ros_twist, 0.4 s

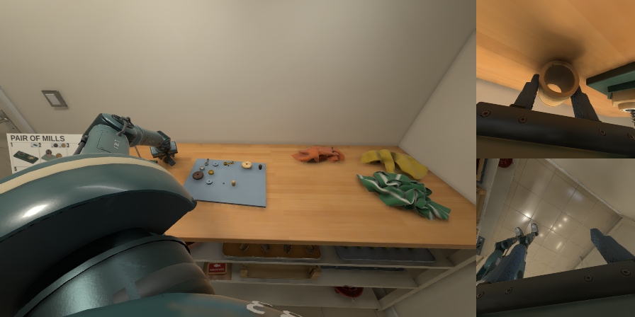R 390 -546 1254, 0 0 -100, 0 -100 0, 110. L 315 848 908, 19 58 -79, -94 33 1, 50. Base. Head 47 37. Camera 89 64 1439, 55 58 -60, 73 -68 0

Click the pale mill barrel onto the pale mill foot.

right_twist: {linear: {x: 0.000, y: 0.000, z: 0.000}, angular: {x: 0.00, y: 0.00, z: 0.00}}
right_gripper: {position: 0.110}
left_twist: {linear: {x: 0.021, y: -0.050, z: 0.104}, angular: {x: -0.25, y: 0.05, z: 0.18}}
left_gripper: {position: 0.040}
cmd_vel: {linear: {x: 0.000, y: 0.000}, angular: {z: 0.000}}
head: {pan: 0.00, tilt: 0.00}
